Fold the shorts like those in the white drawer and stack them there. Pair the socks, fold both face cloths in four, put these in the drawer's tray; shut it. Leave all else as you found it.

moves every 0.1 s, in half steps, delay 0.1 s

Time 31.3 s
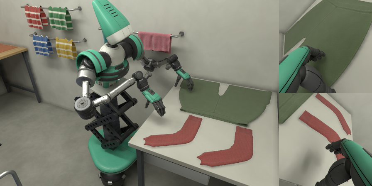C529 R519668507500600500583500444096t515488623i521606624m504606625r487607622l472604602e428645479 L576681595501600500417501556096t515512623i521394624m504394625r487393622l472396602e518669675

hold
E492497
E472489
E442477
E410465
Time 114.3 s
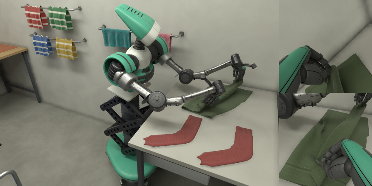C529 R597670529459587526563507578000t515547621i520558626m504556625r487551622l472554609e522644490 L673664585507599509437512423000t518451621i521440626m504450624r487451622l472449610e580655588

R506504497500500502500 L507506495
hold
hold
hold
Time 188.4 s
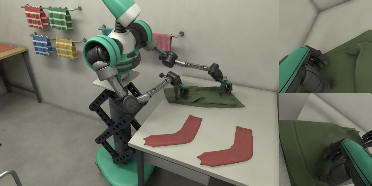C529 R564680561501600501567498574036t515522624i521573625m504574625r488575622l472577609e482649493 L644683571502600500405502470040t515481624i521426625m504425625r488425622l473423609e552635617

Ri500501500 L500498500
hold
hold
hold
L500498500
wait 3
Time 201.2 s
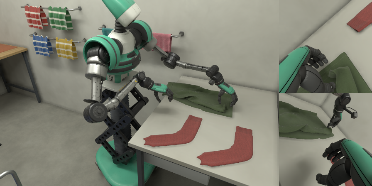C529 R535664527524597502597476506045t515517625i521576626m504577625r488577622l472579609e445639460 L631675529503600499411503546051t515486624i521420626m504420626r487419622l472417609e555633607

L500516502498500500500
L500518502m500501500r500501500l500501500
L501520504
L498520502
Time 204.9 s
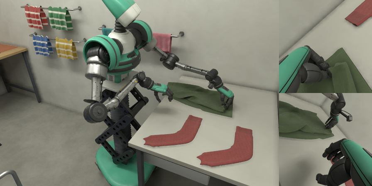C529 R535664527524597502597476506045t515517625i521576626m504577625r488577622l472579609e445639460 L631682530503600498411503546000t514459626i521449626m504452626r487453622l472451609e553635607

Lt508455472
Lt509457473
hold
hold
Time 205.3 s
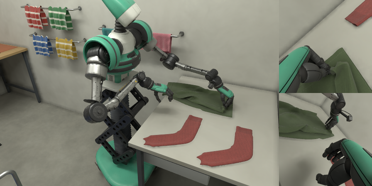C529 R535664527524597502597476506045t515517625i521576626m504577625r488577622l472579609e445639460 L631682530503600498411503546000t513450623i522453625m503452626r487453622l472451609e553635607

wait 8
L500490498502500498500
L500482498505500493500
L497474496506500491500
L495470495508500490500
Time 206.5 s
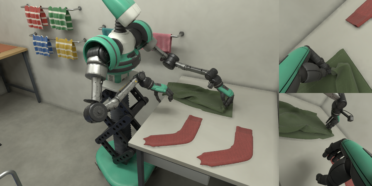C529 R535664527524597502597476506045t515517625i521576626m504577625r488577622l472579609e445639460 L631679530507600501411506546000t513450623i522453625m503452626r487453622l472451609e553635607

L496468491508500490500
L496470489508500490500
L494476489510500490500
L494478489512498488500
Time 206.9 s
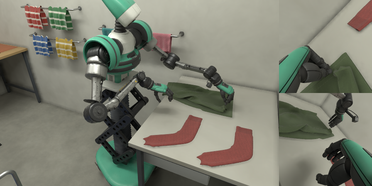C529 R535664527524597502597476506045t515517625i521576626m504577625r488577622l472579609e445639460 L630673528513599506412509546000t513450623i522453625m503452626r487453622l472451609e554634606

L493478485514498487500
L491478481514498485500t502507501i500496501m501498499r500496500l500496500
L490480479514498485500t501507501
L492482477516496485500t501507500m501498500
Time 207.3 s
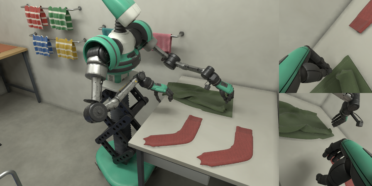C529 R535664527524597502597476506045t515517625i521576626m504577625r488577622l472579609e445639460 L629669525523596516412513546000t513452623i522450626m503450626r487451622l472449609e555633603

L491484475516496485500t501497497i500504499m500501499
L489486475514498487500
L490488477512498490500t500500499i500501500m499500500
L493492483508498490500t500501500m500499501
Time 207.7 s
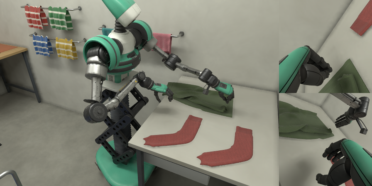C529 R535664527524597502597476506045t515517625i521576626m504577625r488577622l472579609e445639460 L627665520532590528413517545000t513454622i523450626m503450625r487449622l472447609e555632595

L496496491
hold
Li501500500
hold
hold
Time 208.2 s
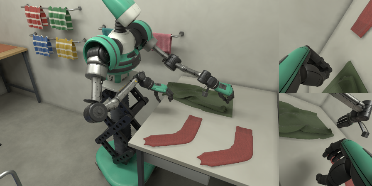C529 R535664527524597502597476506045t515517625i521576626m504577625r488577622l472579609e445639460 L627664519534589530413518545000t513455622i523450626m503450626r487449622l472447609e554631593

hold
L500502500
hold
Lm499499500
hold
Lt499500499i500499500
hold
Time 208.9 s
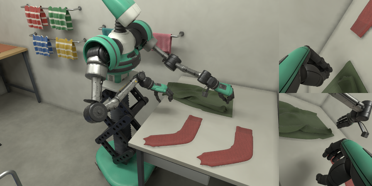C529 R535664527524597502597476506045t515517625i521576626m504577625r488577622l472579609e445639460 L627665519534589530413518545000t513455622i524450626m502449626r487449622l472447609e554631593

L499500504500498500500
L498500511496492503500e505498503
L499500516492484503500
L498498523491478504500
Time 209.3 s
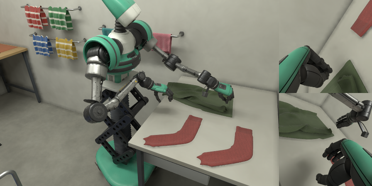C529 R535664527524597502597476506045t515517625i521576626m504577625r488577622l472579609e445639460 L627665520532590529411518542000t512456622i523452625m502449626r487449622l472447609e555631594

L497500527489474506500m501500500
L497500527489472506500
L496502525489472506500t501500500i501496502m500501500
L496502525487474506500t500503501i501494502m500498500r500498500l500498500
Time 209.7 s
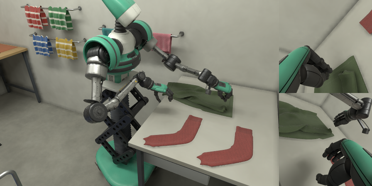C529 R535664527524597502597476506045t515517625i521576626m504577625r488577622l472579609e445639460 L626665525524593527405517525000t512456622i523452625m503449626r487449622l472447609e554633595

L496502525487474506500t500508501i501491502m500495500r500496500l500495500
L497504527489474506500t499509501i501492501r500495500
L496506525489474506500t500506501i500493501m501496500l500496500
L496504525489474504500t501502501i500494501
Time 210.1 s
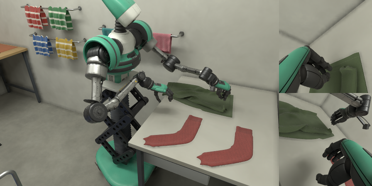C529 R535664527524597502597476506045t515517625i521576626m504577625r488577622l472579609e445639460 L625666530515596522401514504002t512462622i524446627m503445626r487445622l472443609e553634595

L496504523489472504500t502500501i500494501r500499500
L494506523489472506500i499495501
L494504523489474506500i499495500r500499500
L494504523489474506500
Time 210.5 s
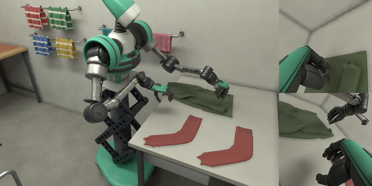C529 R535664527524597502597476506045t515517625i521576626m504577625r488577622l472579609e445639460 L623668536506599515402509481006t513464624i522443627m504443626r487443622l472441609e551636596

L494506525491472504500i500496500
L492508526492472501500t501500501i500496500
L490508524494472499500t501499501i500496500e497504505
L490508524496472499500i500496500
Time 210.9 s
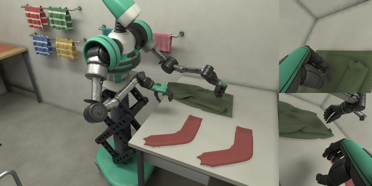C529 R535664527524597502597476506045t515517625i521576626m504577625r488577622l472579609e445639460 L622669540502600509407505463006t514464624i521444627m504443626r487443622l472441609e549638596

L490512524496470499500t501499500i500496500
L490514524496470499500i500495500
L491516520496470499500i500495500
L493516518496472499500i500495500
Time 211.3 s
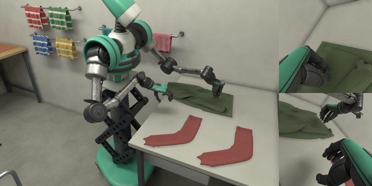C529 R535664527524597502597476506045t515517625i521576626m504577625r488577622l472579609e445639460 L620671545501600505417504444004t515463624i521445627m504443626r487443622l472441609e548639596

L492522514496472499500i500495500
L493530507496474499500i501495500
L494536503498480500500i501495500
L496538501500486500500i501495500
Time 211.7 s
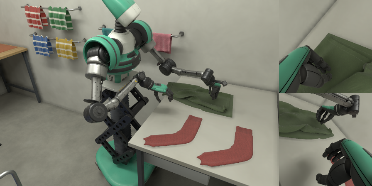C529 R535664527524597502597476506045t515517625i521576626m504577625r488577622l472579609e445639460 L618676548501600502431502428004t515463624i521444627m504443626r487443622l472441609e546640594

L498528498500492500500i500495500
L498512498500496500500i500495500
Li500496500
Li500496500
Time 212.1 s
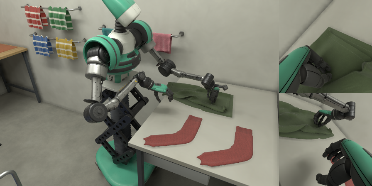C529 R535664527524597502597476506045t515517625i521576626m504577625r488577622l472579609e445639460 L618682548501600502436502423004t515463624i521444627m504443626r487443622l472441609e545641592

Li501495500
Li501495500
L500500500i501495500
L500502500i500495500
Li500495500
L500504500i500495500
L500504500i500495500
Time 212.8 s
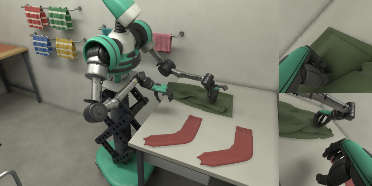C529 R535664527524597502597476506045t515517625i521576626m504577625r488577622l472579609e445639460 L618683548501600502436502423004t515463624i521445627m504443626r487443622l472441609e545641592

L500504500i500495500
L500504500i501495500
Li501495500
L500502500i501495500
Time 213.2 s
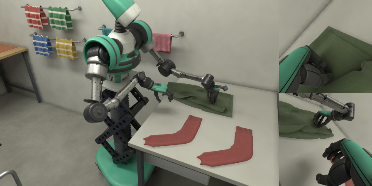C529 R535664527524597502597476506045t515517625i521576626m504577625r488577622l472579609e445639460 L618684548501600502436502423004t515463624i521444627m504443626r487443622l472441609e545641591

L500504500i500495500
Li500495500
L500502500i500495500
Li501494499m500500499
